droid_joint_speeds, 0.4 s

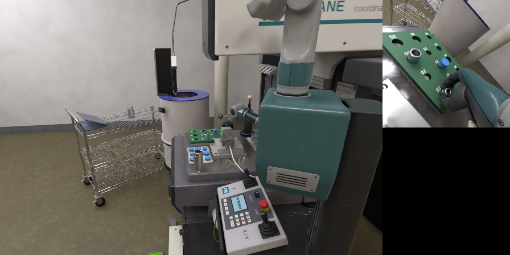R joints -3 54 31 66 38 -59 11, 390 -723 43, -2 -1 -100, 68 -73 -1, 13, tips 15 33 124, 24 61 125, 6 62 125, -10 43 56, -22 41 51. Torso joints 788. Base. Camera 61 570 610, 38 -85 -36, -92 -40 -3

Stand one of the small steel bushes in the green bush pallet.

[0.00, 0.00, 0.00, 0.01, -0.01, -0.01, 0.01, 0.79, -0.001, -0.012, 0.001, 0.000, 0.008, -0.001, 0.000, 0.012, 0.001, 0.000, 0.000, 0.000, 0.000, 0.000, 0.000, 0.000, 0.000, 0.000, 0.000]
